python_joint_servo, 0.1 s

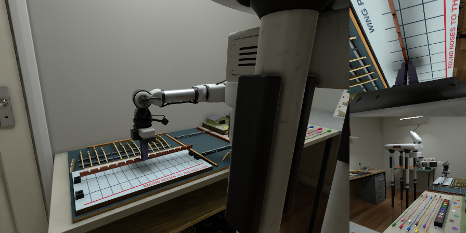R joints 46 95 -90 124 -86 88 -14, 627 108 69, 0 0 -100, -100 -1 0, 6. Torso joints 645. Base. Camera -5 346 388, 84 -49 -24, -51 -86 0
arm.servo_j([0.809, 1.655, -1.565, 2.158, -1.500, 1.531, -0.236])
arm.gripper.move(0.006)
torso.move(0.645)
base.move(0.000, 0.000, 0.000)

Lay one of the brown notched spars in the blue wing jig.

arm.servo_j([0.784, 1.652, -1.569, 2.157, -1.500, 1.523, -0.144])
arm.gripper.move(0.000)
